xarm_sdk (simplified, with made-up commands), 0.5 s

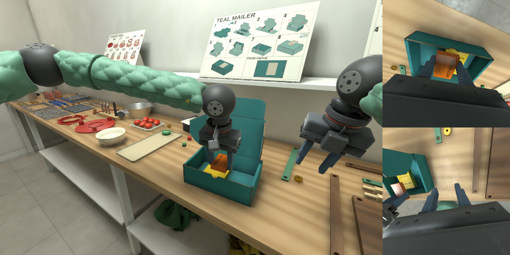R 803 -425 978, 18 20 -96, -3 -98 -21, 41. L 790 -198 917, 17 -1 -98, 2 100 0, 49. Base. Camera 354 -344 1229, 80 46 -39, 48 -88 -3
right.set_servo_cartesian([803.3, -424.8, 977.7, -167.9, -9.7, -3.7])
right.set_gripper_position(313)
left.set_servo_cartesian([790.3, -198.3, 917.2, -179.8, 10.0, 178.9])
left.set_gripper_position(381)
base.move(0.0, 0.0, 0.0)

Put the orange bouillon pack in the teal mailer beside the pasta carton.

right.set_servo_cartesian([803.4, -424.3, 977.7, -167.9, -9.8, -3.7])
left.set_servo_cartesian([808.9, -243.3, 909.4, -179.6, 10.3, 178.9])
left.set_gripper_position(323)
base.move(0.0, 0.1, 0.0)
